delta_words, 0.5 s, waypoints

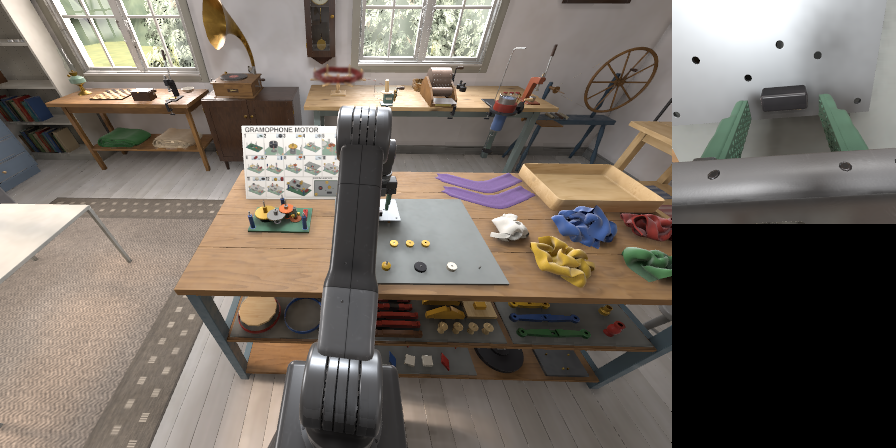R 155 608 789, 0 100 0, 100 0 -1, 60. Base. Head 3 41. Camera 679, 0 66 75, 100 0 0

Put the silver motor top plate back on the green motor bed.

R down 28 tipaway 0 B500499500 E499500
